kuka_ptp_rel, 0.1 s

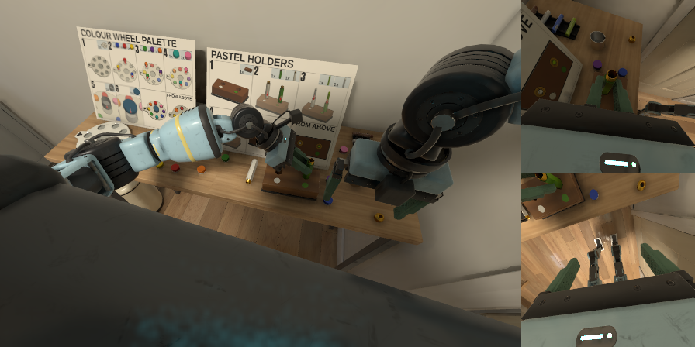R joints 166 11 -141 125 -43 43 -115, 351 -101 216, 0 0 -100, 0 -100 0, 110. L joints 73 31 -65 95 -91 52 143, 500 2 92, 8 -78 -63, -100 -10 0, 20. Torso joints 469. Base. Head 17 55. Camera 141 22 537, 55 17 -82, 30 -95 0

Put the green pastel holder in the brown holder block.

L: PTP_REL {A1 -0.25, A2 -0.05, A3 -0.07, A4 -0.20, A5 -0.04, A6 -0.19, A7 -0.31}
L: GRIP(0.2)
